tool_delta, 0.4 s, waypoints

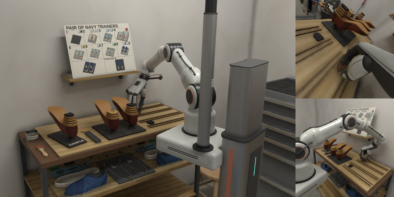R -63 672 2008, -1 100 3, -65 2 -76, 28, tips 21 46 176, 33 94 177, 9 97 178, -14 60 80, -31 60 72. Base. Camera 717, 0 29 96, 100 0 0

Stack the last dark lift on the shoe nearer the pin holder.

R561544451495499554485t501509498i500498500m500493498r500500500l501500500 B500500500
